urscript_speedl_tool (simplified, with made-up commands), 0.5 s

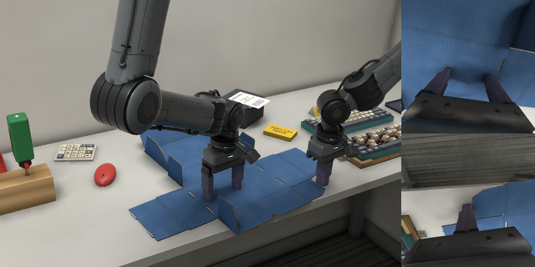R 325 706 1087, 0 100 1, -82 1 -57, 0. L 64 704 1035, 0 100 0, -82 0 -57, 80. Base. Camera 1518, 1 47 88, 100 -1 0

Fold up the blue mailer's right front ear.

right: speedl(in_tool([0.001, 0.012, -0.021, 0.00, 0.00, 0.00]), a=5)
right: rq_move(255)
left: speedl(in_tool([0.000, 0.000, 0.000, 0.00, 0.00, 0.00]), a=5)
left: rq_move(37)
set_base([0.000, 0.000, 0.000])
